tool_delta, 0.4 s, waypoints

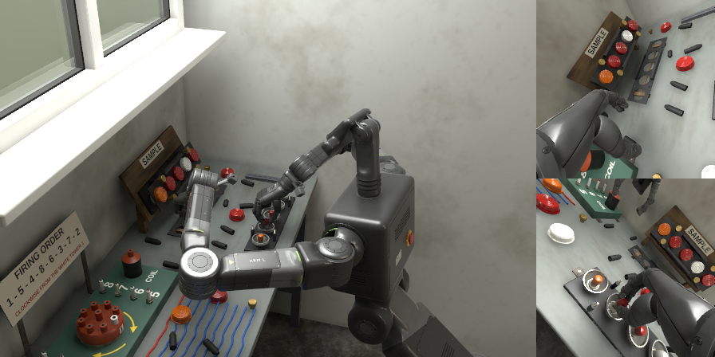R 18 1067 1538, -5 100 0, -100 -5 -6, 11, tips 15 33 124, 24 58 125, 7 59 125, -10 43 56, -22 42 51. L -202 978 1397, 0 100 0, 53 0 -85, 74, tips 15 -2 124, 24 -91 125, 6 -91 125, -10 -40 66, -21 -39 60. Base. Camera 1132, 1 51 86, 100 -2 0

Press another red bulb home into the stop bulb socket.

R500498510501499508489t502515495i499492497m499492497r500500500l500500500 L500500500500500500501t500500500i500500500m500500500r500500500l500500500 B500500500
